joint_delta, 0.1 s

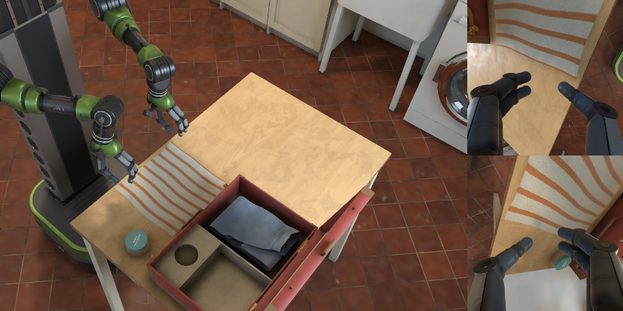R joints -27 -10 102 -15 -107 -1, 418 -112 80, 48 0 -87, 75 52 41, 36, tips 0 -27 145, 12 26 146, -12 26 146. L joints -16 -16 108 6 -98 22, 404 135 79, 53 0 -85, -84 -11 -52, 39, tips 0 28 145, 12 -28 146, -12 -28 146. Torso joints 763. Base. Camera 1188 -614 1323, -36 50 -79, 77 63 5

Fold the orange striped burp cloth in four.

R503478504567525598501t500499500i500499500m500499500 L471496487495504509495t500497500i500503500m500503500 B500500500
